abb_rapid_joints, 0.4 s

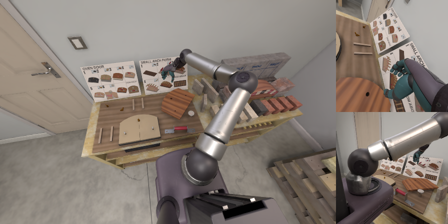R joints 44 64 72 72 -40 49 -34, 677 4 1021, 0 0 -100, 68 74 0, 53, tips 15 13 124, 21 81 125, 4 81 125, -12 82 121, -27 84 109. Torso joints 712. Base. Camera 13 139 1585, 55 -11 -83, -20 -98 0
MoveAbsJ [44.0,64.4,71.5,72.3,-39.7,49.3,-34.4], vmax, fine, tool0;
g_MoveTo 53.0;
Set_thumb [14.6,13.1,124.5];
Set_index [20.9,81.0,125.1];
Set_middle [3.9,81.2,125.3];
Set_ring [-12.5,82.0,121.3];
Set_little [-27.1,84.0,109.3];
Set_torso [711.6];
Set_base [0.0,0.0,0.0];

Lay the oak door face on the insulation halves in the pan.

MoveAbsJ [43.2,71.1,66.2,74.8,-42.9,40.8,-36.0], vmax, fine, tool0;
g_MoveTo 56.1;
Set_thumb [14.7,11.2,124.4];
Set_index [20.9,82.4,125.1];
Set_middle [4.0,82.6,125.2];
Set_ring [-12.4,83.7,121.3];
Set_little [-27.1,85.0,109.2];
Set_base [0.1,0.2,0.0];
